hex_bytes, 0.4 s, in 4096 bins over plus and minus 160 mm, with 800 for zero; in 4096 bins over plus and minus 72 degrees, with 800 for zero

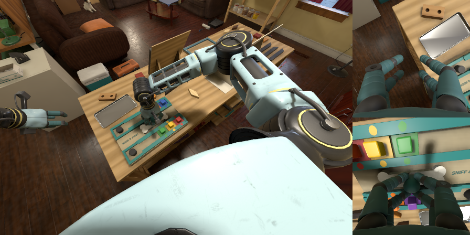R -115 536 282, 0 100 0, -84 0 -54, 9, tips 19 -12 130, 19 13 130, -19 8 129, -19 -7 128. L -493 437 225, -7 90 42, 99 0 17, 32, tips 19 24 131, 19 -23 131, -19 -24 131, -19 24 131. Base. Camera 602, 0 88 48, 100 0 0

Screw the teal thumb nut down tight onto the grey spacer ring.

8027F98007FF803807E5280973284F7F39268917F38BF8507F373E866800800800800800800B66800800800800800800800800800800800800800800800
